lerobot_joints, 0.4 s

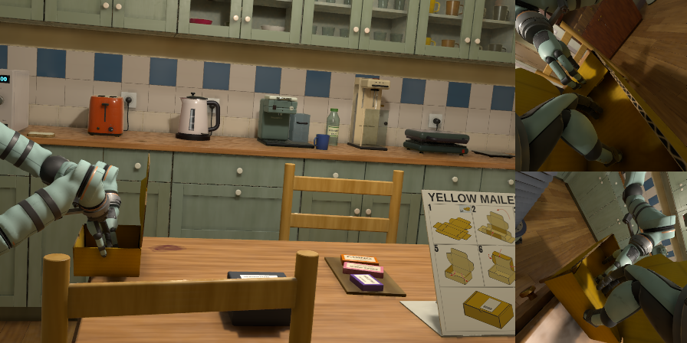R joints 48 27 -12 97 98 -108 -26, 554 -118 60, 28 2 -96, -6 100 0, 38, tips 13 15 104, 18 64 105, 3 68 105. L joints 64 32 -49 90 82 -71 -1, 553 1 14, 14 2 -99, -25 97 -1, 64, tips 10 -1 104, 18 -79 105, 3 -77 105. Torso joints 157. Base. Camera 738 -1514 460, 11 98 -14, 99 -10 8
{"right_j1.pos": 48.4, "right_j2.pos": 27.4, "right_j3.pos": -12.4, "right_j4.pos": 96.7, "right_j5.pos": 97.7, "right_j6.pos": -107.9, "right_j7.pos": -26.2, "right_grip.pos": 48, "right_thumb_x.pos": 13.0, "right_thumb_y.pos": 15.1, "right_thumb_z.pos": 104.4, "right_index_x.pos": 17.7, "right_index_y.pos": 64.2, "right_index_z.pos": 105.0, "right_middle_x.pos": 3.5, "right_middle_y.pos": 68.0, "right_middle_z.pos": 104.8, "left_j1.pos": 63.9, "left_j2.pos": 32.1, "left_j3.pos": -48.9, "left_j4.pos": 89.7, "left_j5.pos": 81.9, "left_j6.pos": -70.7, "left_j7.pos": -1.0, "left_grip.pos": 79, "left_thumb_x.pos": 10.3, "left_thumb_y.pos": -1.4, "left_thumb_z.pos": 103.8, "left_index_x.pos": 17.8, "left_index_y.pos": -79.0, "left_index_z.pos": 104.7, "left_middle_x.pos": 3.1, "left_middle_y.pos": -76.7, "left_middle_z.pos": 105.3, "t1.pos": 157.1, "forward.pos": 0.0, "left.pos": 0.0, "turn_left.pos": 0.0}

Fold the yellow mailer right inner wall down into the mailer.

{"right_j1.pos": 50.5, "right_j2.pos": 26.7, "right_j3.pos": -13.5, "right_j4.pos": 87.9, "right_j5.pos": 100.4, "right_j6.pos": -108.7, "right_j7.pos": -29.4, "right_grip.pos": 0, "right_thumb_x.pos": 14.6, "right_thumb_y.pos": 40.8, "right_thumb_z.pos": 97.3, "right_index_x.pos": 17.1, "right_index_y.pos": 44.2, "right_index_z.pos": 100.7, "right_middle_x.pos": 3.5, "right_middle_y.pos": 55.6, "right_middle_z.pos": 102.5, "left_j1.pos": 63.0, "left_j2.pos": 31.8, "left_j3.pos": -48.9, "left_j4.pos": 88.5, "left_j5.pos": 81.4, "left_j6.pos": -69.4, "left_j7.pos": -2.8, "left_grip.pos": 77, "left_thumb_x.pos": 12.9, "left_thumb_y.pos": -3.1, "left_thumb_z.pos": 105.1, "left_index_x.pos": 17.5, "left_index_y.pos": -76.0, "left_index_z.pos": 105.8, "left_middle_x.pos": 3.2, "left_middle_y.pos": -76.1, "left_middle_z.pos": 105.3, "t1.pos": 156.1, "forward.pos": 0.0, "left.pos": 0.0, "turn_left.pos": 0.0}
